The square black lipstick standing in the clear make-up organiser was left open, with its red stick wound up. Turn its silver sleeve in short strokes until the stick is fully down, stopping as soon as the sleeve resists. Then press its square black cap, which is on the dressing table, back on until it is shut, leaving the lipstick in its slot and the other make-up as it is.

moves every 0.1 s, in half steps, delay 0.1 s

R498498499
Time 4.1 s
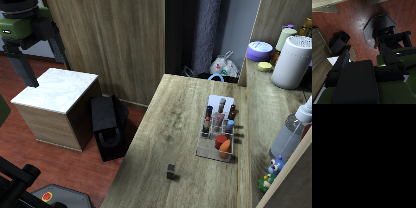C542 R436567354500600500471500404094e398460330

R498502499
R498512499e500514500
R497524498e498528499
R497538498e498540499
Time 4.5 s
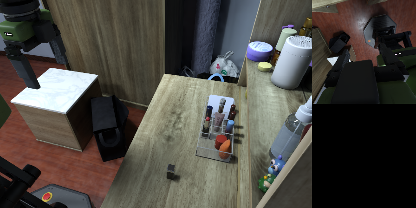C542 R436570354500600500471500404094e398463331

R498546499e503544502
R498550499e505546503
R498542499e502544501
R497540498e500542500
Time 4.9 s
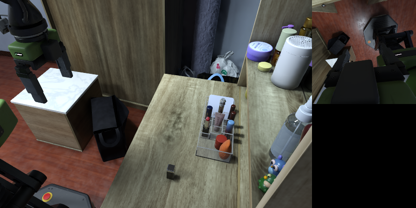C542 R436580354500600500471500404094e399471331

R497536498e498540499
R498536499e497540501
R498538499e499542502
R498538499e500542500
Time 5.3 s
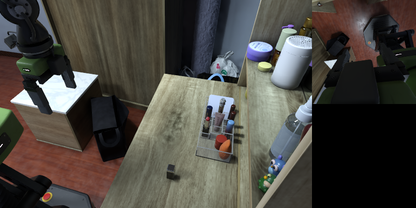C542 R436590354500600500471500404094e399482331

R498538499e500542500
R498540499e500542500
R498540499e500542500
R498532499e497540498
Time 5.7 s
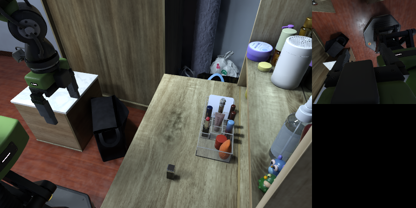C542 R436598354500600500471500404094e399489331

R498520499e491532495
R497508498e493516496
hold
hold
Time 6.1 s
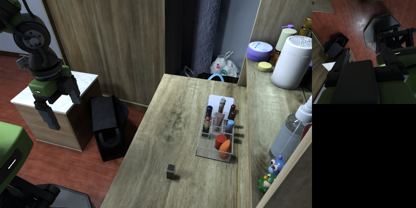C542 R435602354500600500471500404094e398495330

hold
hold
R520500494498492492460
R547500488498484485460
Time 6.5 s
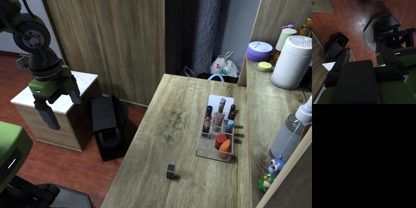C542 R437602353502600499473500404094e398495331

R573502483496476476460
R594502480495470469500
R604502479496466465465
R608500479499466462500
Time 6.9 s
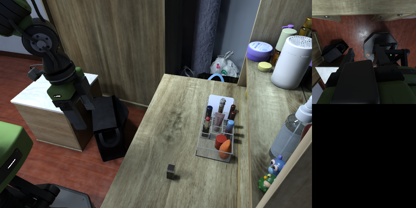C542 R456603350522598499494500400054e403497332

R607498481502466462500
R609498482502464462500
R607498481504464463500
R608498483508464463500
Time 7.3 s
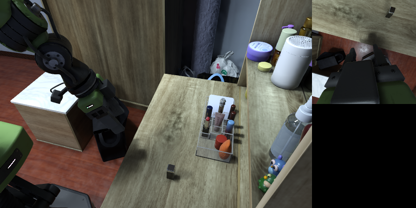C542 R476603346543590507517500401054e408500330

R607496485513464463500
R606498487514464464500
R607500490516464465500
R609502493518464466500
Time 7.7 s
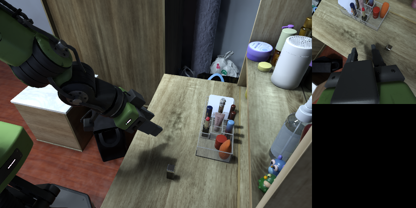C542 R502604343561573531545500411044e425511319

R607510501518468471500
R599520510517474475500
R575530522512484484500
R551532528
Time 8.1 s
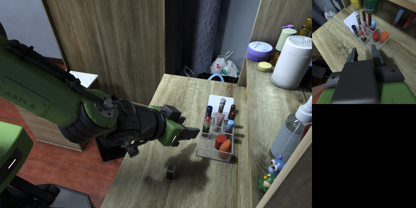C542 R523609345565558549561500421044e440530310

R531524526
R517516518
R508508507
hold
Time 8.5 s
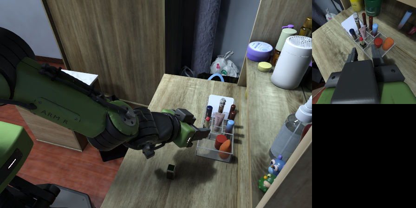C542 R528613349565558550561500421044e443537312

hold
R497496501
hold
hold
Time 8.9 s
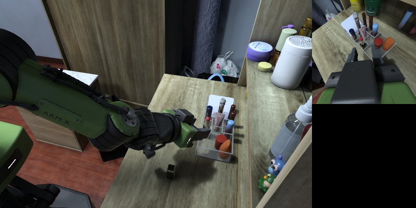C542 R528613349565557550561500421044e443537312

hold
hold
R497496498
R497494498
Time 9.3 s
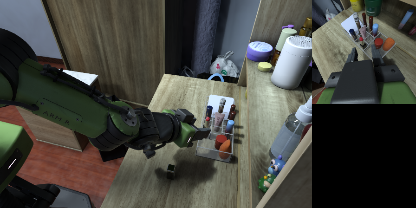C542 R528613349565557550561500421044e443537312

R497494498
hold
hold
R507498509500498500497
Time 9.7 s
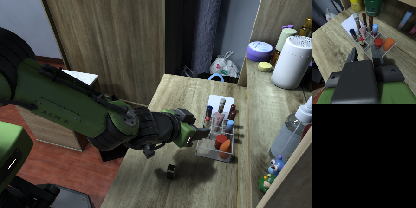C542 R528613349565557550561500421044e443537312

R516500519500498500496
R525502529
R527502528
R524500522
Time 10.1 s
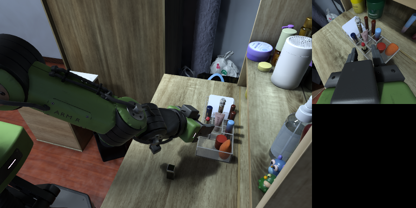C542 R533614354564558550562500422040e445542314

R519498516501500498497
R509498508
R502496501500502500497
hold
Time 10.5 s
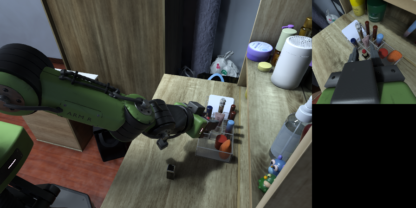C542 R536614357565557551562500421034e446545316

R498496499500500500497
R498498499
R498498499500500500497
hold
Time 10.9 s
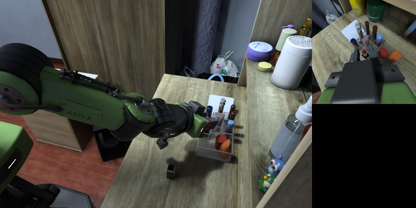C542 R536614357564558550562500421028e446545316

R497496498500500500497
R497498498
R498498496501500498497
hold
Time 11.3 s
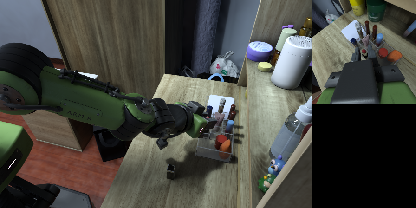C542 R536614357564558550562500421022e446545316

R497498498500500500497
hold
R498496499500500500497
R498496499
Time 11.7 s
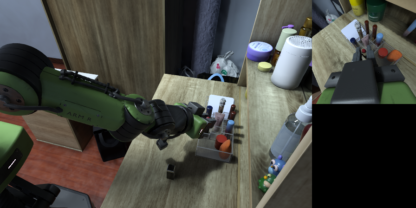C542 R536614356565557550562500421016e446545316

R497498498500500500497
hold
R498496499500500500497
hold
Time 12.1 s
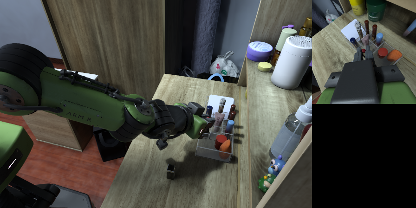C542 R536614356565558550562500421012e446545316

hold
R497496498501508498500
R497496498501520498500
R498496499500532500500
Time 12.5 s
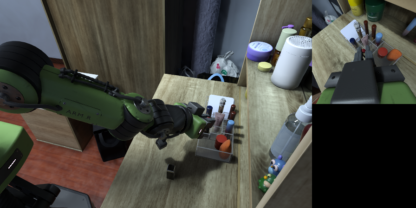C542 R536614356568557546556500417012e445543318

R501498498500540500500
R500498496500550500500
R499498495500556500500
R498498496500560500500
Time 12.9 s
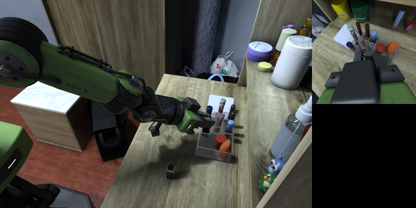C542 R537614356580557520525500403012e442539329

R499498495500564500500
R499498495500564500500
R497498493500562500500
R497498493500556500500
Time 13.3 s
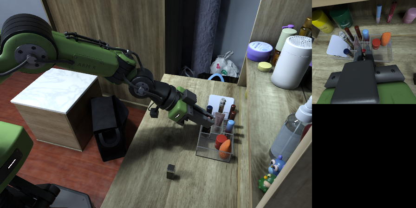C542 R537614355580557483480500402012e439547346

R495498492500548500500
R495498492500538500500e484614553
R495498497501526498512e488612528
R495498501
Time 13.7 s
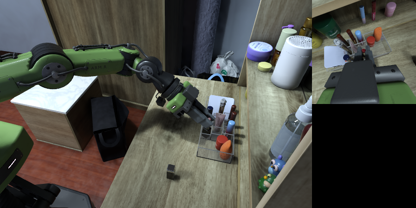C542 R537614354573558463454500411012e437564356

R496498502500502500500
R497498501500500500500
hold
R497496498
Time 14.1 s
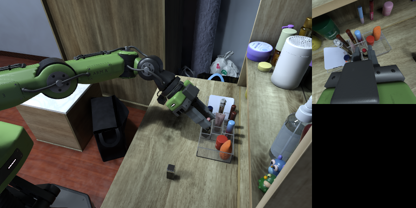C542 R536614354572557461452500412024e436573357

R499496495
R502498489500492500500
R499500495500482500500
R493494503500476500500
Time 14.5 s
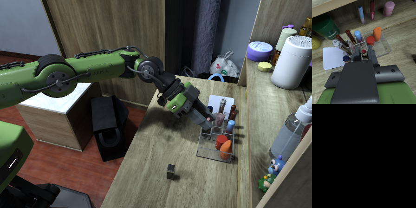C542 R537615353574558465457500410024e438566355

R493492508500464500500
R499494506500450500500e521400415
R499496506500438500500
R497498505502426501500
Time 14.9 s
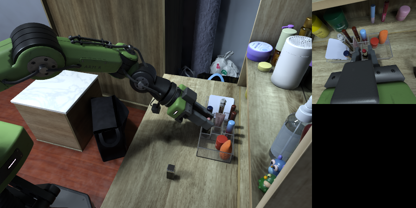C542 R537614355581557486484499401024e440549344

R495502504502416501500
R495500501502418501500
R495498501502426501500
R495496501500440500500
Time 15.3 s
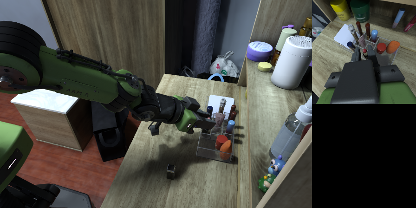C542 R537614356575557532539500408024e443540322

R496498500500456500500
R496500500500478500500e509528470
hold
hold
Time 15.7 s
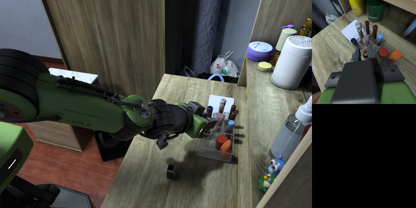C542 R536614357565557550561500421024e446545311

hold
hold
R500498496500500500497
R500496496500500500496
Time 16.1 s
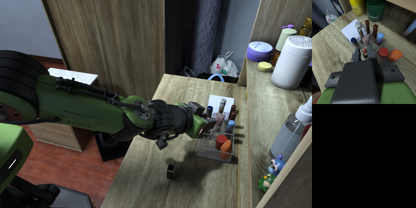C542 R536614356565557550561500421024e446546311

hold
hold
R498496499500500500497
hold
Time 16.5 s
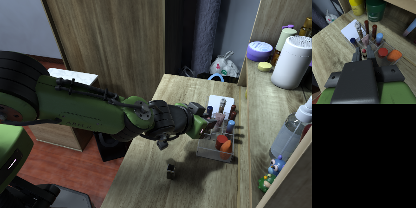C542 R536614356565558550561500421017e446546311

R498498499501500498497
hold
R497498498500500500497
hold
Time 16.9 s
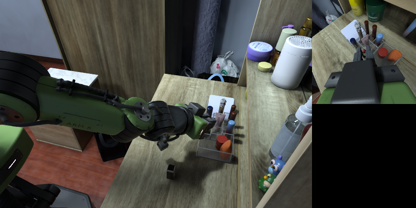C542 R537614356565557550561500421012e446546311

R498496499500500500497
hold
hold
R497496498500500500496
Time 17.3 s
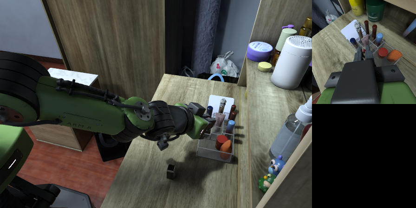C542 R537614356565557550561500421012e446546311

R497496498500508500508
R498496499500520500500
R498496499500532500500
R498496499500540500500
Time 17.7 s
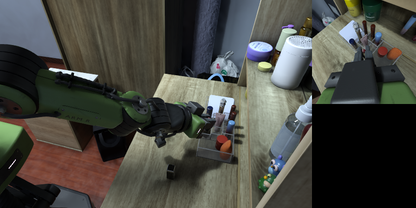C542 R537614356571557541550500414012e445542314

R499498497500548500500
R499498497500556500500
R498498496500560500500
R498498496500564500500
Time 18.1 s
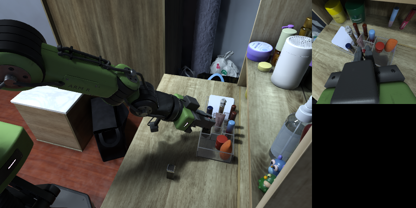C542 R537614355580557515519500402012e443540324

R499496495500564500500
R498496496500560500500
R496496495501550498500
R495498492501540498500
